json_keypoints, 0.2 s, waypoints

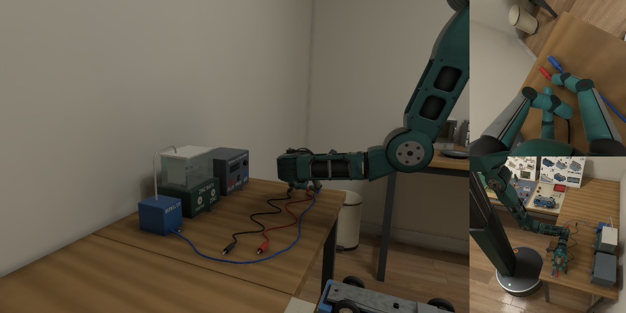R 387 -248 35, -14 -71 -69, 13 68 -72, 25, tips 0 30 106, 14 8 152, -14 8 152. Base. Camera 373 749 354, 24 -94 -23, -97 -25 -1
{"arm": {"points": [403.6, -162.8, 117.5, 384.0, -263.1, 50.9, 389.7, -232.7, 18.4], "thumb": [0.0, 29.6, 106.3], "index": [14.1, 8.1, 152.5], "middle": [-14.1, 8.2, 152.5]}, "base": [0.0, 0.0, 0.000]}

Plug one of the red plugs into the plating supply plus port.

{"arm": {"points": [401.0, -185.0, 97.0, 381.3, -285.2, 30.2, 387.0, -255.1, -1.9], "thumb": [0.0, 29.8, 106.1], "middle": [-14.1, 8.1, 152.5]}, "base": [0.6, 0.0, 0.000]}
